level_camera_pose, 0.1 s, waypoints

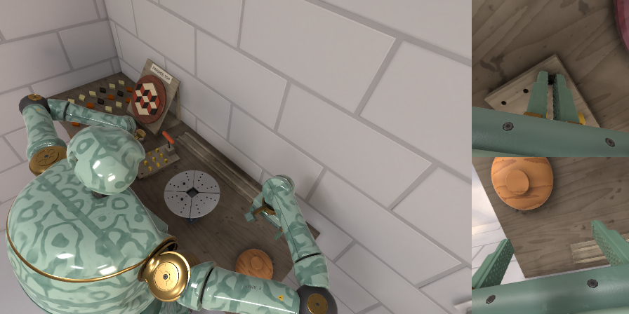R 180 800 411, 0 100 0, -72 0 69, 99. L -370 960 784, 0 100 0, 10 0 100, 9. Base. Camera 992, 8 75 66, 99 -10 0
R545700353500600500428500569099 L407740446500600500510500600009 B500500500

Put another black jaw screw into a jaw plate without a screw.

L408736446500600500510500599000 B500499500
